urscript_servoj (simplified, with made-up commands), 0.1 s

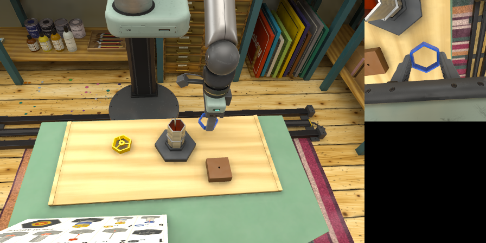R joints -42 50 -27 90 29 46 97, 568 232 811, 0 0 -100, -100 6 0, 50. Torso joints 491. Camera 1034 85 1401, -61 9 -78, 8 100 5
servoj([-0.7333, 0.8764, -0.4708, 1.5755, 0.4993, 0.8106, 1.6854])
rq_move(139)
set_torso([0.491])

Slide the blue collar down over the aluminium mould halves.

servoj([-0.7181, 0.7960, -0.5046, 1.5641, 0.4549, 0.8996, 1.6722])
rq_move(162)
